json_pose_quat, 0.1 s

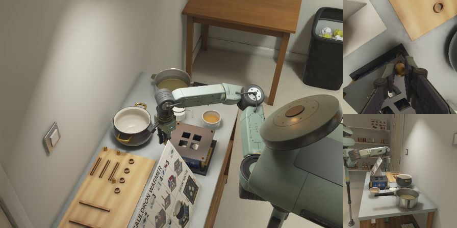R 654 -52 162, 1 0 -100, 95 -32 0, 15. Base. Camera 46 905 1506, 36 -59 -72, -86 -51 -1
{"arm": {"position": [0.654, -0.052, 0.162], "rotation": [0.000, -0.813, -0.583, -0.004], "gripper": 0.015}, "base": [0.000, 0.000, 0.000]}

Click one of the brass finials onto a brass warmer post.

{"arm": {"position": [0.651, -0.061, 0.150], "rotation": [0.003, -0.805, -0.593, -0.001], "gripper": 0.000}}
